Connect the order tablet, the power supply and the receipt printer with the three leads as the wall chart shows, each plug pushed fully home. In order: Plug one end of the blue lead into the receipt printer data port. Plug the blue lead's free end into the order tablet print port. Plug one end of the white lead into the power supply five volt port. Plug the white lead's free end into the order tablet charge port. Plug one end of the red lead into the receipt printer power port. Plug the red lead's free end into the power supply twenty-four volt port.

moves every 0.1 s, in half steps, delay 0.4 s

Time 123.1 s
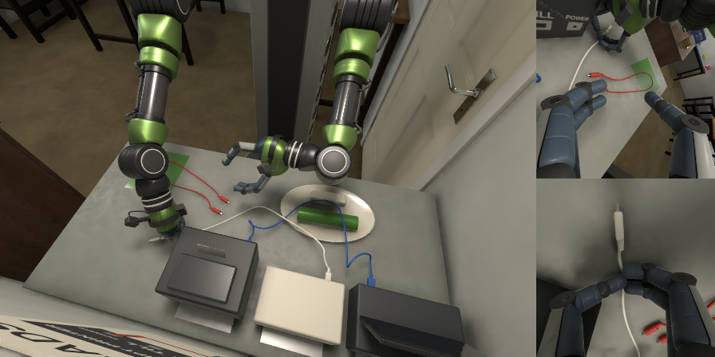C557 R442657313500600500469500595000t500493630i512504632m488504631e445554402 L479626340417555496455437564050t500534646i512467647m488467647e553562402

R500486503
R500482503
R500478503
R499468502
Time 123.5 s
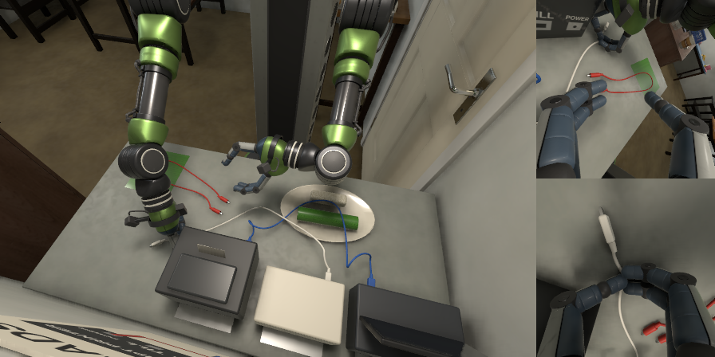C557 R442657314500600500469500595000t500494629i512504631m488503631e445554403 L479626339417555496455437564050t500534646i512467647m488467647e553562402

R502454501
R499444502
R500440503
R500438503
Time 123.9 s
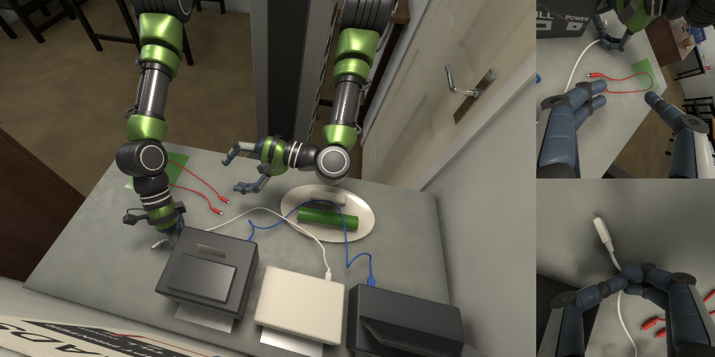C557 R442654314500600500469500595000t500494629i512504631m488503631e446555406 L479626340417555496455437564050t500534646i512467647m488467647e553562403

R500440503
R499450502
R500470503
hold
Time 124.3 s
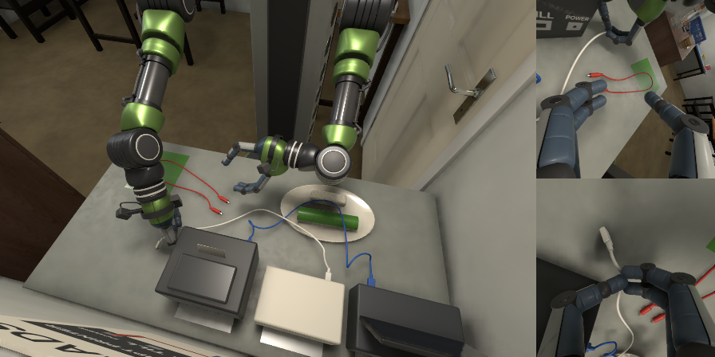C557 R442646314500600500469500595000t500494629i512503631m488503631e446557410 L479626340417555496455437564050t500534646i512467647m488467647e553562402

R500494500
hold
hold
hold
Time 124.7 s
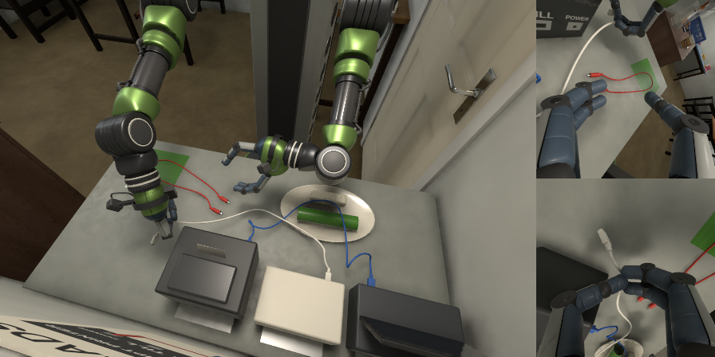C557 R442638314500600500469500595000t500494629i512503631m488503631e447558413 L479626340417555496455437564050t500534646i512467647m488467647e553562402

hold
R510490517500490500500 L502498497487504501500t500501500i500499500m500499500
R518482536500478500500 L506500492476508502500
R532472555500464500500 L511498485460512503500
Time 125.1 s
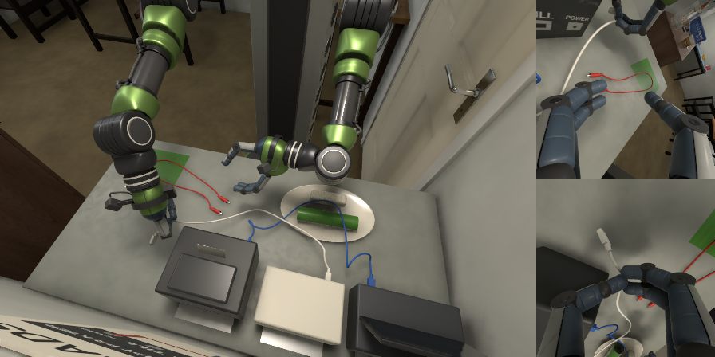C557 R442637314500600500469500595000t500494629i512503631m488503631e447558413 L479626339417555496455437564050t500534646i512467647m488467647e553562402

R538466567500454500500 L512500484450516503500i500499500
R543462571500448500500 L513498482445518504500
R544462569501446498500 L513498482442520505500
R544462565501444498500 L514500481440518504500
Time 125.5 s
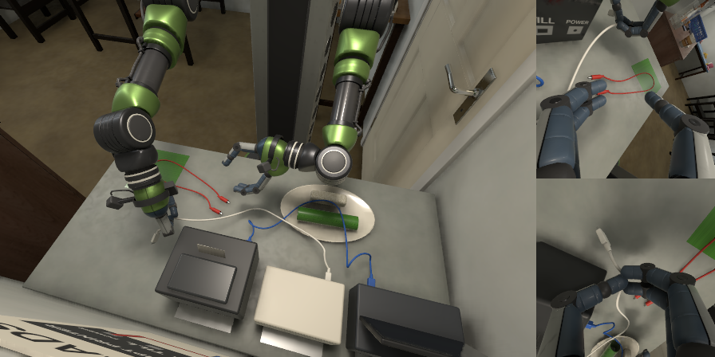C557 R443636316500600500465500594000t500494629i512503631m488503631e447559415 L480626339417555494457441568051t500535646i512467647m488466647e553562402

R547462561501444498500 L514500481439518505500
R553462556501444498500 L514500481439520505500
R559462551501444498500 L513500482439520505500
R562466533501450498500 L513500482439520502500
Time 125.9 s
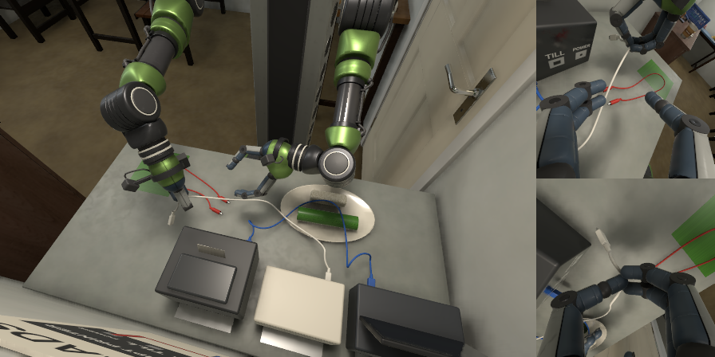C557 R450630327499600500440500580000t500494629i512503631m488503631e448561426 L482626335414549487466464587052t500535645i512466647m488466647e552562401

R561474512500456500500 L513500482439518502500
R549484491500466500500 L513500482439520502500
R533492482501476498500 L513502482439520505500
R518498486501486498500 L514502481439520505500
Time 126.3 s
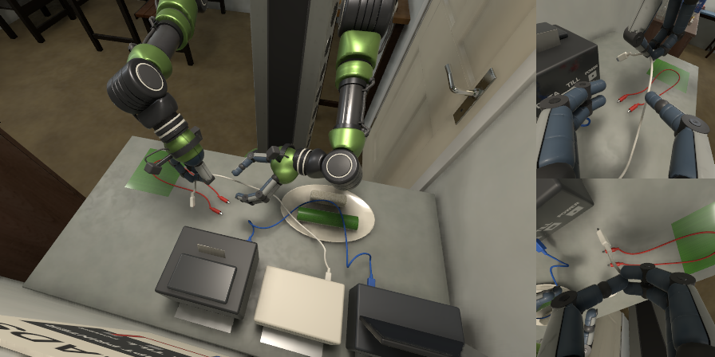C557 R458624336500600500417500556000t500494629i512503631m488503631e450562433 L484626332411540480477497597052t500535645i512466647m488466647e552562400

R509498491 L514500481439518505500
L513498479440518504500
L513498482446516503500
L513500482453514503500
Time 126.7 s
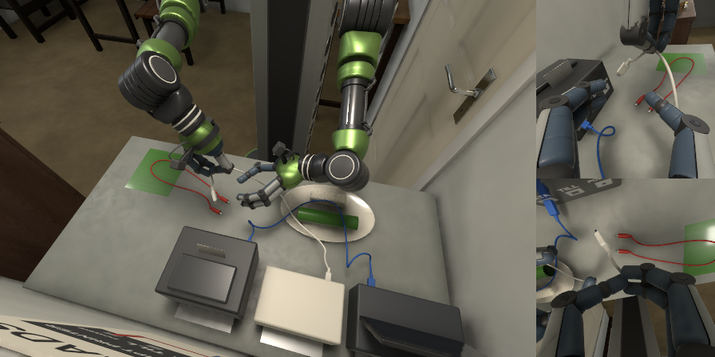C557 R467621336500600500406500535000t500494629i512503631m488503631e450561428 L486626328407529478489535593052t500535645i512466647m488466647e552562399

L511500485462512502500
L507500490476508502500
hold
hold
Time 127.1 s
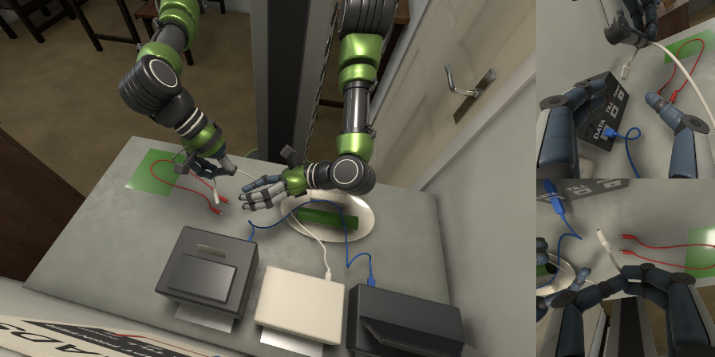C557 R468621335500600500406500533000t500494629i512503631m488503631e450561428 L488626324404520479496562579052t500535645i512466647m488466647e552562398

L499498502498500499500
hold
hold
L482494511500496500500t500492500i500508500m500508500
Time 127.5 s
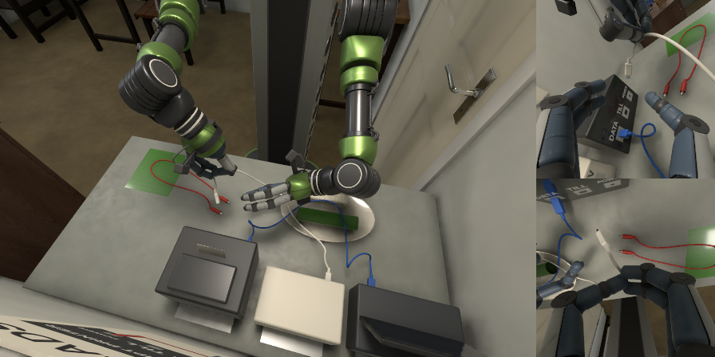C557 R468621335500600500406500533000t500494629i512503631m488503631e450561428 L490626322403515482499574567052t500535645i512466647m488466647e551562396

L461490519500494500500t500498500i500501500m500501500
L440488525500490500500t500495499i500504499m500504499
L430490525500488500500t500495500i500505500m500505500
L432494515499490502500t500495500i500505500m500505500
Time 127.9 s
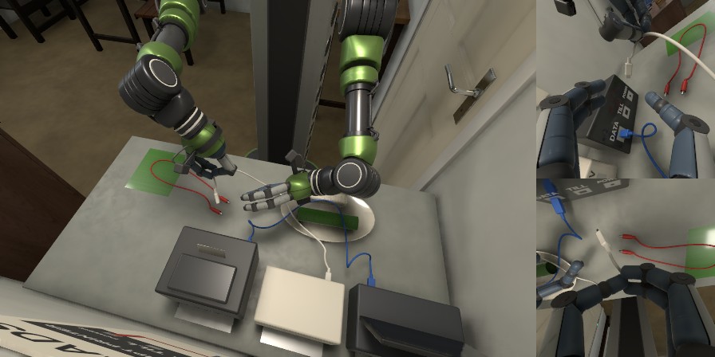C557 R468621335500600500406500533000t500494629i512503631m488503631e450561428 L490626322403515482499574567052t500535645i512466647m488466647e551562396

L442498505499494502500t500496500i500504500m500504500
L456502495t500496500i500504500m500505500
L468504494500498500500i500502500m500502500
Lt500498500i500503500m500502500
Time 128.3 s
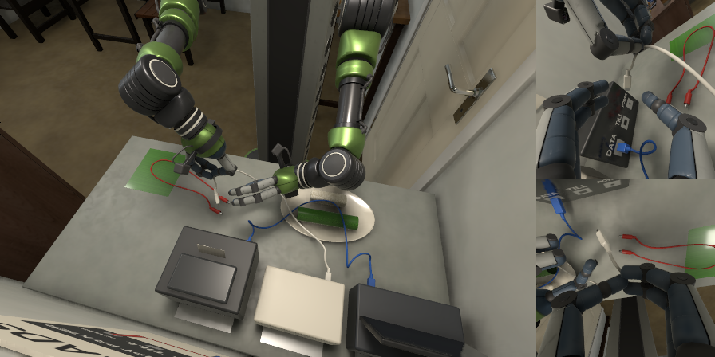C557 R468621335500600500406500533000t500494629i512503631m488503631e450561428 L481625325404516477496574567041t500529645i512471646m488471646e552562401

L492500501t500498500m500501500
Lt500495498i500504499m500504499
Lt500501500i500501500m500501500
hold
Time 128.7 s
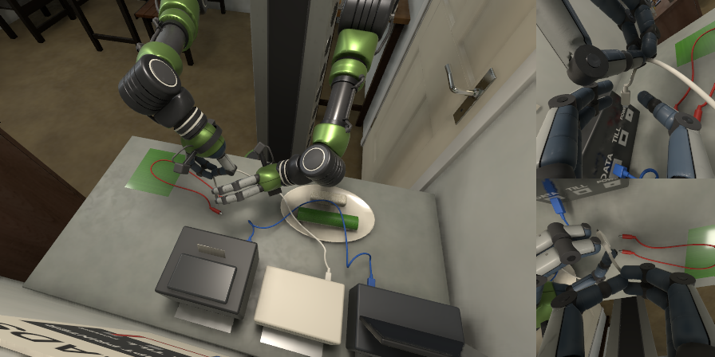C557 R468621335500600500406500533000t500494629i512503631m488503631e450561428 L472625325405515474494575566031t500524645i512476646m488476646e552562399

Lt500503501
Lt500497501i500504501m500504501
Li500504500m500504500
Lt500495500i500505500m500505500
